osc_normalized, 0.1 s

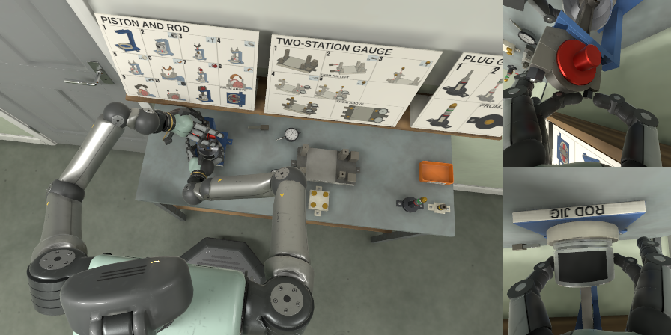R 561 60 56, 87 0 -50, 0 100 0, 77, tips 0 -52 145, 23 78 145, 0 43 145, -23 77 145. L 600 54 215, 36 -60 -71, 78 61 -12, 14, tips 0 17 129, 23 -78 145, 0 -14 130, -23 -81 145. Base. Camera 156 -157 1307, 27 3 -96, 12 -99 0

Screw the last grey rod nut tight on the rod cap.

[0.000, 0.000, 0.000, 0.000, 0.000, 0.000, 0.02, 0.000, 0.000, 0.000, 0.000, 0.000, 0.000, 0.000, 0.000, 0.000, 0.000, 0.000, 0.000, 0.002, 0.002, -0.008, -0.001, 0.002, 0.195, 0.78, 0.000, 0.000, 0.000, 0.000, -0.031, -0.019, 0.000, 0.000, 0.000, 0.000, 0.000, 0.000, 0.000, 0.000, 0.000]
